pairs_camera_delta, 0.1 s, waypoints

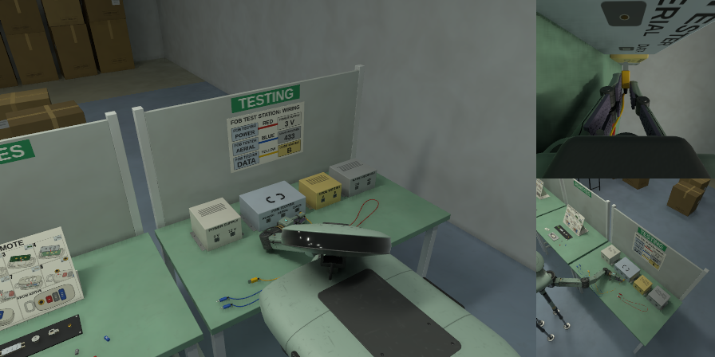R 165 190 1903, 67 -36 65, 0 -87 -49, 12. Base. Camera 1966, -2 -87 -50

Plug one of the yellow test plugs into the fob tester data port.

position x=-4 y=-3 z=+5 rotation rx=+0.4 ry=-0.3 rz=+0.2 grip=-12 | base forward=-1 left=+0 turn_left=+0.0
